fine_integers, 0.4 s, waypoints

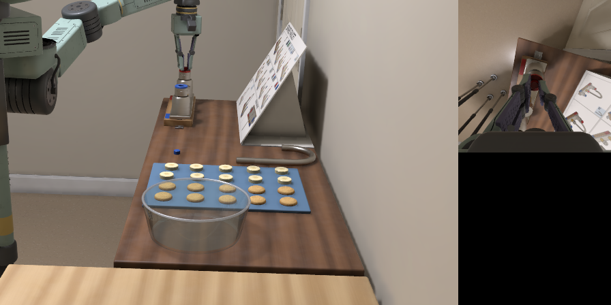R 825 259 131, 0 0 -100, 93 -37 0, 14. Base. Camera -325 -1429 558, 59 74 -33, 79 -61 5
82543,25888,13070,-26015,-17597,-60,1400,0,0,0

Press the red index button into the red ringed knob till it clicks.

82540,25919,12816,-26017,-17596,-71,2933,16,-2,-1
